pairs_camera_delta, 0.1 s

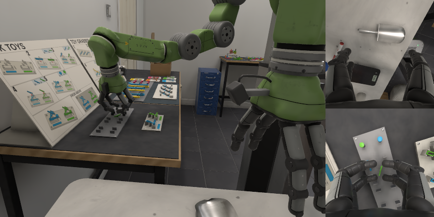R -165 7 794, 6 82 57, 94 15 -31, 9, tips 18 -13 130, 18 13 131, -18 13 130, -18 -13 131. L 167 92 332, -4 94 34, -19 -34 92, 126, tips 18 74 147, 18 -74 147, -18 -74 147, -18 74 147. Base. Camera 1108, 4 -94 -34

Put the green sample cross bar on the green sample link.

R: position x=-1 y=+8 z=+4 rotation rx=-0.1 ry=+0.0 rz=+0.1 thumb thumb_x=+0 thumb_y=+1 thumb_z=-1 index index_x=+0 index_y=+0 index_z=+0 middle middle_x=+0 middle_y=+0 middle_z=+0 ring ring_x=+0 ring_y=+0 ring_z=+0 | L: position x=+0 y=+0 z=+0 rotation rx=-0.1 ry=+0.0 rz=+0.0 | base forward=+0 left=+0 turn_left=+0.0
